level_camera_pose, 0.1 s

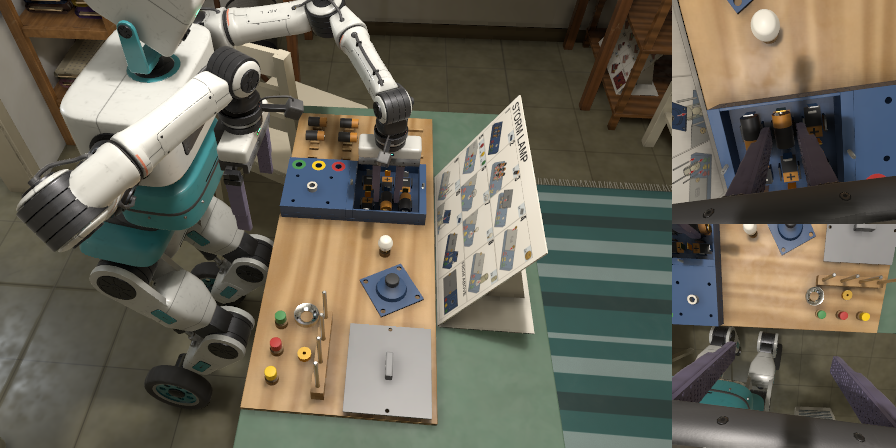R -156 766 712, 0 100 0, -19 0 -98, 128. L 99 991 913, 0 100 1, -100 0 8, 34. Base. Camera 1049, -1 77 64, 100 2 0
R461691428500600500481500402128 L525748478500600501400500508034 B500500500

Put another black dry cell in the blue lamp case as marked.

L523741483500600501402500522034
